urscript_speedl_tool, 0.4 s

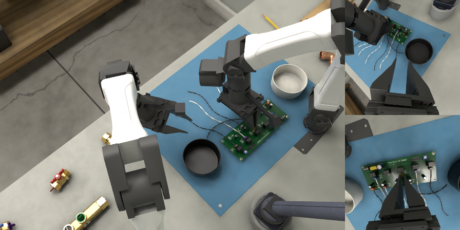R 206 908 418, 17 97 -18, -74 0 -67, 7. L 19 822 381, 67 74 2, -34 33 -88, 30. Camera 945, -1 90 45, 100 2 0

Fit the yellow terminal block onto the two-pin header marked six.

speedl(in_tool([0.003, -0.003, 0.009, 0.03, 0.05, 0.01]), a=5) # right
rq_move(255) # right
speedl(in_tool([0.000, 0.000, 0.000, 0.00, 0.00, 0.00]), a=5) # left
rq_move(153) # left
